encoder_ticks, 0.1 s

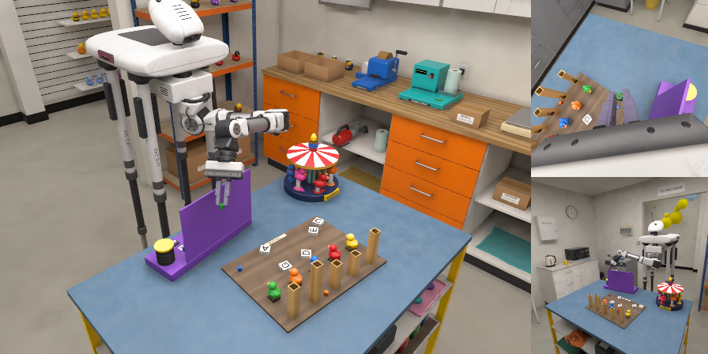R joints -30 96 72 105 -84 -71 -27, 761 -292 1132, 39 -49 -78, -78 -62 -1, 13. Torso joints 672. Base. Camera 1594 -923 1846, -61 60 -52, 70 71 0
1711,3146,2868,3242,1095,1245,1742,13,672,0,0,2048

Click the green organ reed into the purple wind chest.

1702,3211,2829,3333,1092,1193,1558,0,670,0,0,2048
